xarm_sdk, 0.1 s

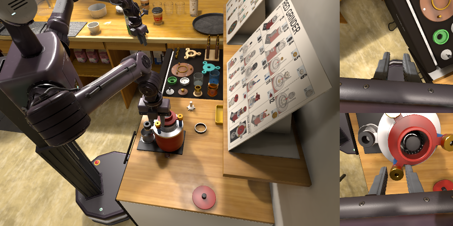R 412 -250 201, 0 0 -100, 91 -41 0, 32. L 488 370 196, 15 8 -99, 50 -87 1, 23. Base. Camera 356 -767 856, 14 64 -76, 95 -29 -7
right.set_servo_cartesian([412.3, -249.6, 201.1, -179.9, 0.1, 65.8])
right.set_gripper_position(246)
left.set_servo_cartesian([488.5, 370.3, 196.3, 179.6, -9.8, 29.8])
left.set_gripper_position(176)
base.move(0.0, 0.0, 0.0)

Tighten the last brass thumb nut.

right.set_servo_cartesian([412.9, -249.8, 200.6, -179.9, 0.2, 93.3])
left.set_servo_cartesian([488.3, 370.2, 196.3, 179.6, -9.8, 29.8])
base.move(0.0, 0.1, 0.0)
